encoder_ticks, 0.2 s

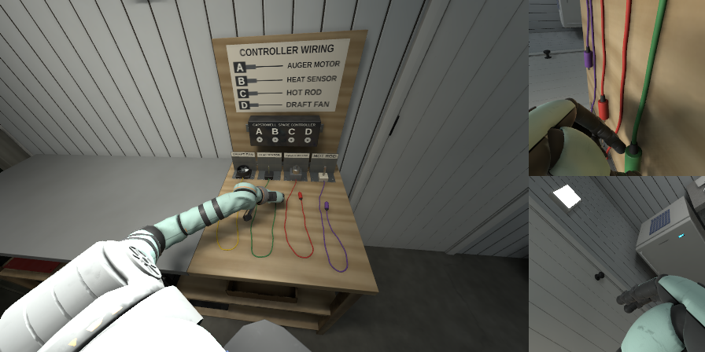R joints 2 90 44 137 -143 82 -52, 422 -335 465, 82 56 -12, 52 -82 -25, 81, tips 13 -10 103, 18 89 104, 3 90 105. L joints 12 48 -17 108 43 -50 -24, 520 322 18, 60 39 -70, -54 84 0, 12, tips 13 -21 104, 13 -56 105, 5 -36 62. Torso joints 282. Base. Head 36 37. Camera 107 51 559, 60 47 -65, 58 -81 -5
2067,3068,2551,3604,425,2980,1454,81,13,-10,103,18,89,104,3,90,105,2187,2600,1858,3282,2537,1484,1772,12,13,-21,104,13,-56,105,5,-36,62,282,0,0,2048,2453,2466

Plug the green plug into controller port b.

2067,3068,2551,3604,425,2980,1453,81,13,-10,103,18,89,104,3,90,105,2189,2596,1852,3267,2532,1497,1763,14,12,-20,104,13,-58,105,5,-36,62,282,0,0,2048,2452,2466
